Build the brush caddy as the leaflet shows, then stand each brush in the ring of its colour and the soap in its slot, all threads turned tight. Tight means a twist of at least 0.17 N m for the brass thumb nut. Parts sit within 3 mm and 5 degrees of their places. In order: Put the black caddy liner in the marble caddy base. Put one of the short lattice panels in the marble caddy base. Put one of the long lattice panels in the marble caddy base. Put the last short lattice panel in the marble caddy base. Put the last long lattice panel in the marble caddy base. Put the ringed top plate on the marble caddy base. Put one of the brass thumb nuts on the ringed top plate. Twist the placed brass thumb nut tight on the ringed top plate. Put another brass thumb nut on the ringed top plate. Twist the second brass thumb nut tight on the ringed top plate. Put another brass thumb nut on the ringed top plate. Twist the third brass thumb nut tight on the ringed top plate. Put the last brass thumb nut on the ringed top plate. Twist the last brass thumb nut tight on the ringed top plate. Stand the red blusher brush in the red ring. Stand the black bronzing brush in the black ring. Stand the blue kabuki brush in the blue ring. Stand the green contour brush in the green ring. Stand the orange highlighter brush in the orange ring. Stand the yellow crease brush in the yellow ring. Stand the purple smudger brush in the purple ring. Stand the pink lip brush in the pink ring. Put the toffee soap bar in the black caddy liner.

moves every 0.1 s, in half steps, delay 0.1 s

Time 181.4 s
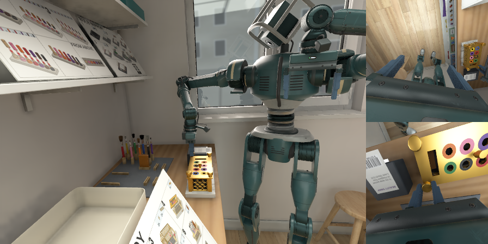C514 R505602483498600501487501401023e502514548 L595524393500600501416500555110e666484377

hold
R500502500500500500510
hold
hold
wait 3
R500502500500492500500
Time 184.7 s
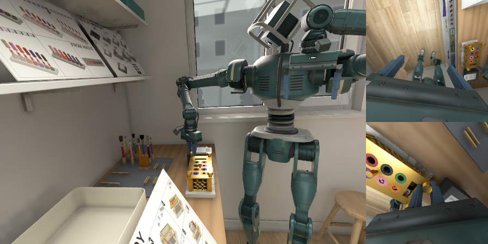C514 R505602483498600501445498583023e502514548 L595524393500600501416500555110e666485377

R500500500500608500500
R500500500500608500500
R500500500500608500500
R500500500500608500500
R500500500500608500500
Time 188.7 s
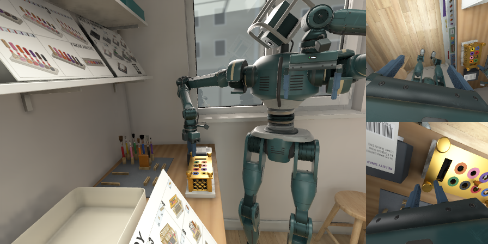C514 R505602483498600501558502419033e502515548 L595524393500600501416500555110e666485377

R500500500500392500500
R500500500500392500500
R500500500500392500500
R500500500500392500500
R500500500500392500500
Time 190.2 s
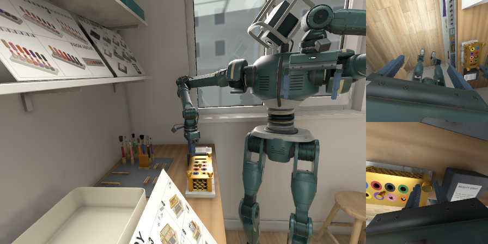C514 R505602483498600501457498590033e502514548 L595524393500600501416500555110e666484377

R500500500502438500500
R500500500500486500500
R500500500500542500500
R500500500500586500500
R500500500500604500500
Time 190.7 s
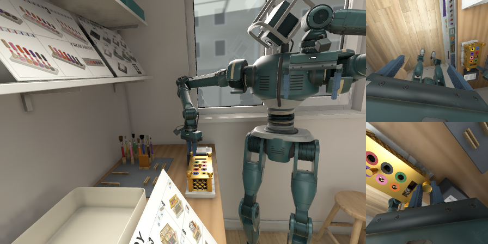C514 R505602483498600502443498582023e502514548 L595524393500600501416500555110e666484377

R500500500500606500500
R500500500498606500500
R500500500498608502500
R500500500500608502500
R500500500500608500500
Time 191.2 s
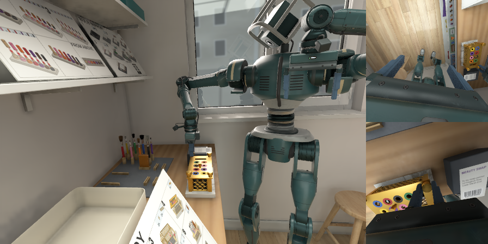C514 R505602483498600502537499593023e502515548 L595524393500600501416500555110e666484377

R500500500498608500500
R500500500498608500500
R500500500500608502500
R500500500500606502500
R500500500498608502500
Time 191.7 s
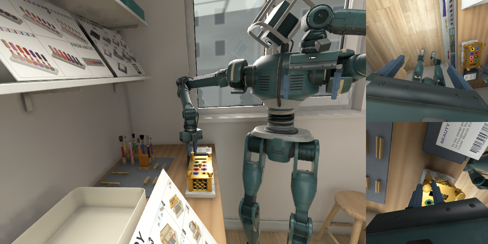C514 R505602483498600502598501521023e502515548 L595524393500600501416500555110e666484377

R500500500498608502500e496492500
R500500500500608502500
R500500500500608500500
R500500500500608500500
R500500500500606500500
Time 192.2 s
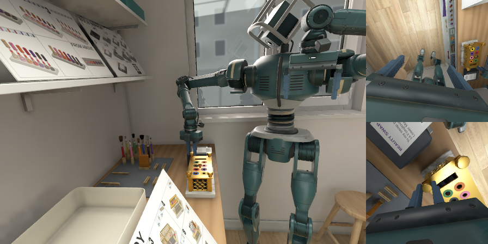C514 R505602483498600501571502430023e502514548 L595524393500600501416500555110e666484377

R500500500500606500500
R500500500500608500500
R500500500500610500500
R500498500500608500500
R500498500500606500500
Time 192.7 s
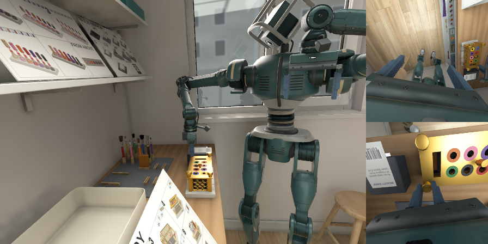C514 R505602483498600501482501402023e502514548 L595524393500600501416500555110e666484377

R500498500500608500500
R500498500500608500500
R500498500500600500500
R500498500500564500500
R500498500500526500500
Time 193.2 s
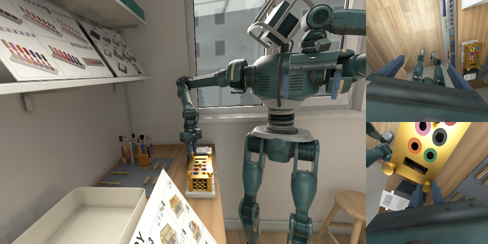C514 R505602483498600501410499456023e502515548 L595524393500600501416500555110e666484377

hold
hold
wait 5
R500498500500498500510
R500498500500488500500
R500498500500452500500
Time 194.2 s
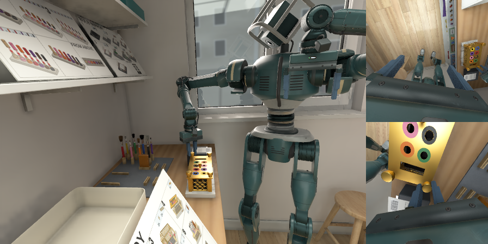C514 R505602483498600501409499459028e502515548 L595524393500600501416500555110e666484377

R502500500500414500500
R502502500500396500500
R500502500500394500500
R500500500500392500500
R500500500500394500500
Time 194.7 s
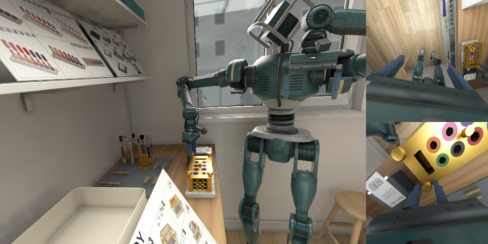C514 R505602483498600501467500406033e502515548 L595524393500600501416500555110e666484377

R500500502502394500500
R500500502500392500500
R500500500500392500500
R500500500500392500500
R500500500500392500500
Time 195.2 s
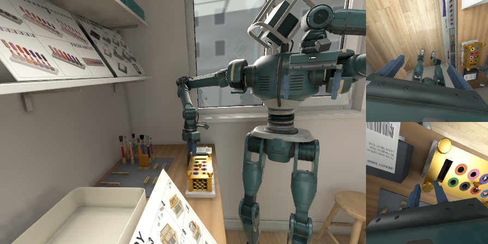C514 R505602483498600501560502420033e502515548 L595524393500600501416500555110e666484377

R500500500500392500500
R500500500500394500500
R500500500500392500500
R500500500500392500500e496494498
R500500500500394500500
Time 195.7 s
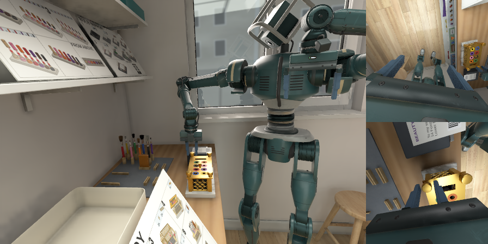C514 R505602483498600501600502506033e502514548 L595524393500600501416500555110e666484377

R498498498500392500500
R500500502502392500500
R500500500502392500500
R500500500500392500500
R500500500500394498500
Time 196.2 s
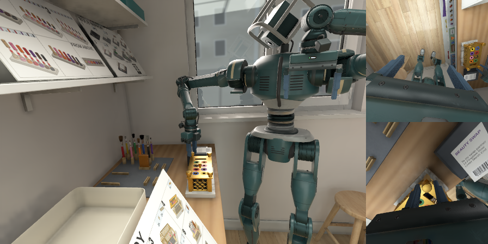C514 R505602483498600502550500587033e502514548 L595524393500600501416500555110e666484377

R500500500500394498500
R500500500500394500500
R500500500500392500500
R500500500502392500500
R500500500502400500467
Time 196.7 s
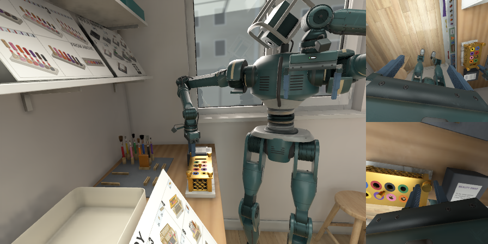C514 R505602483498600501448498585033e502514548 L595524393500600501416500555110e666484377

R500500500500438500500
R500500500500486500500
R500500500500542500500
R500500500500586500500
R500500500500604500500
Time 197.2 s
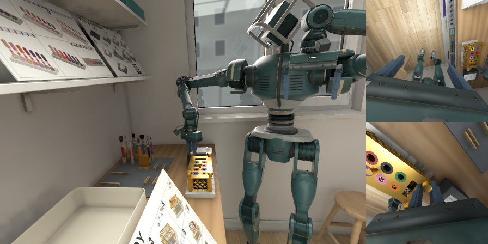C514 R505602483498600502443498582023e502515548 L595524393500600501416500555110e666484377

R500500500500608502500
R500500500500608502500
R500500500500608500500
R500500500498608500500
R500500500498608500500
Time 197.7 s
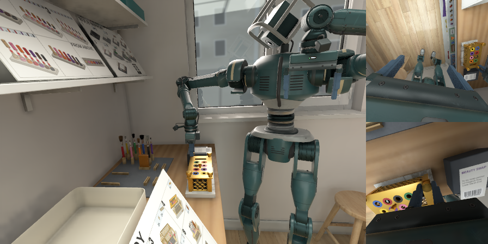C514 R505602483498600502545499589023e502515548 L595524393500600501416500555110e666484377

R500500500500608500500
R500500500500606502500
R500500500500606502500
R500500500500608502500e496494498
R500500500498608502500
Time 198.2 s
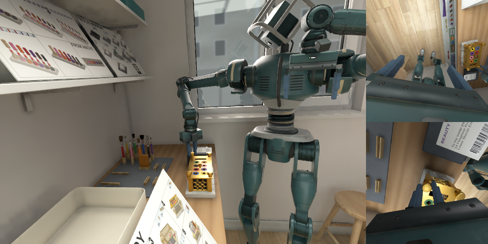C514 R505602483499600502598501522023e502515548 L595524393500600501416500555110e666484377

R500500500498608502500
R500500500500608502500
R500500500500608502500
R500500500500608502500
R500500500500608500500
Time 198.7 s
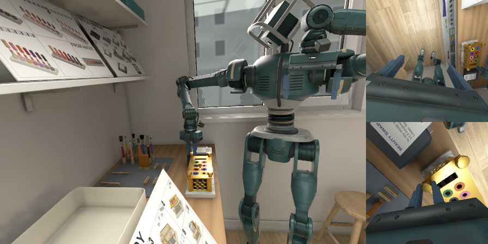C514 R505602483498600501572502430023e502514548 L595524393500600501416500555110e666484377

R502500500500608500500
R502500500500606500500
R502500500500606500500
R502500500500608500500
R502500500500608500500
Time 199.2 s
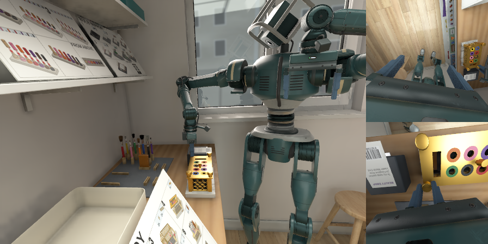C514 R505602483498600501472500404023e502515548 L595524393500600501416500555110e666484377

R502500500500608500500
R502500500500608500500
R502500500500600500500
R502500500500564500500
hold
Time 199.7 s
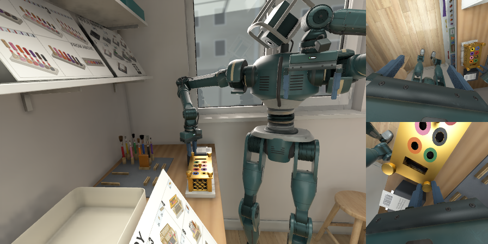C514 R505602483498600502410499456023e502515548 L595524393500600501416500555110e666484377

hold
hold
R500500500500498500510
R500500500500488500500
R500500500500450500500
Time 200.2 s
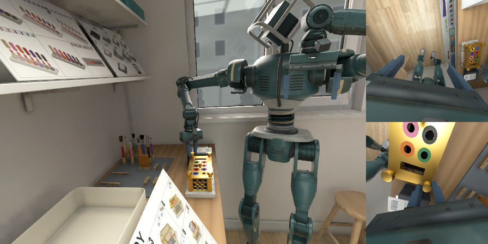C514 R505602483498600502410499457033e502515548 L595524393500600501416500555110e666484377

R500500500500412500500
R500500500500392500500
R500500500500390500500
R500500500500388500500
R498500500500388500500
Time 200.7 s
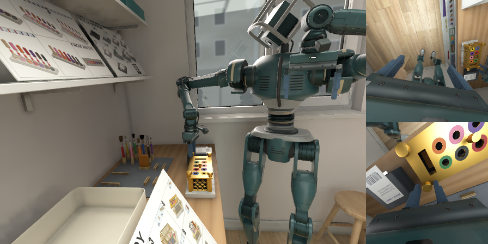C514 R505602483498600501479501402033e502515548 L595524393500600501416500555110e666484377

R498500500500388500500
R500500500500388500500
R500500500502388500500
R500500500502390500500
R500500500500388500500
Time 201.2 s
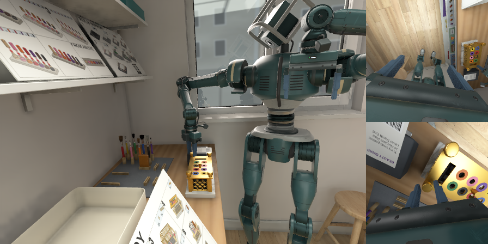C514 R505602483498600502579503439033e502515548 L595524393500600501416500555110e666484377

R500500500500388498500
R500500500500388500500
R500500498500390500500
R500500500500388500500
R500500500502388500500
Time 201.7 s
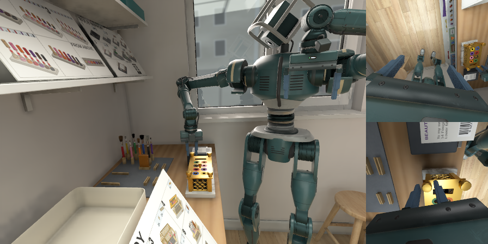C514 R505602483498600501597502526033e502515548 L595524393500600501416500555110e666484377

R500500500502388500500
R500500500500388498500
R500500500500390498500
R500500500500388500500
R500500500500388500500
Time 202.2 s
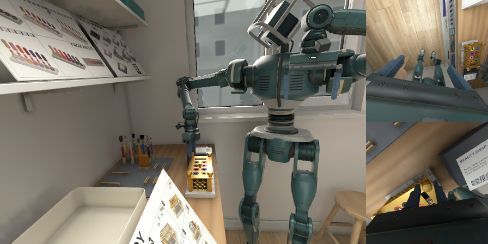C514 R505602483498600501528499596033e502515548 L595524393500600501416500555110e666484377

R500500500500388500500
R500500500500388500500
R500500500500388500500
R500500500502388500500
R500500500502388500500
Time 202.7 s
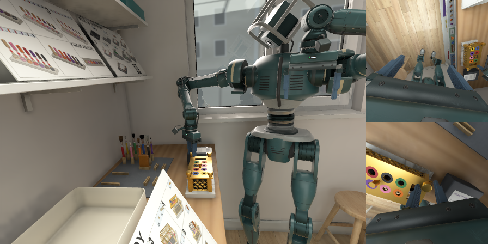C514 R505602483498600501433497574033e502515548 L595524393500600501416500555110e666484377

R500500500500388500500
R500500500500396500467
R500500500500436500500
R500500500500486500500
R500500500500544500500
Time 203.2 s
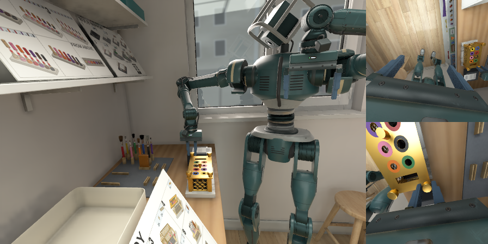C514 R505602483498600501401497516023e502515548 L595524393500600501416500555110e666484377

R500500500500586500500
R500500500500606500500e496494498
R500500500500610500500
R500500500500610500500
R500500500500610500500
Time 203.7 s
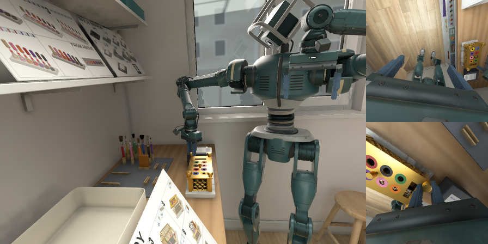C514 R505602483498600502451498587023e502515548 L595524393500600501416500555110e666484377

R500500500498610500500
R500500500498608502500
R500500500500610502500
R500500500498610500500
R500500500498610500500
